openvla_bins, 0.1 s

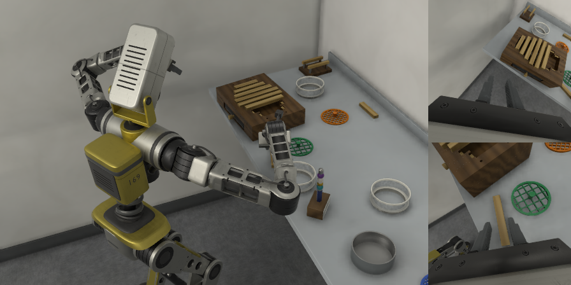R 221 14 1766, 9 26 96, 100 -4 -8, 37. L -154 -292 1922, 55 28 79, 67 40 -62, 26. Base. Camera 1174, -8 -79 -61

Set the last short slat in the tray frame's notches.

129 129 136 128 128 128 85 128 128 128 128 128 128 61 128 128 128
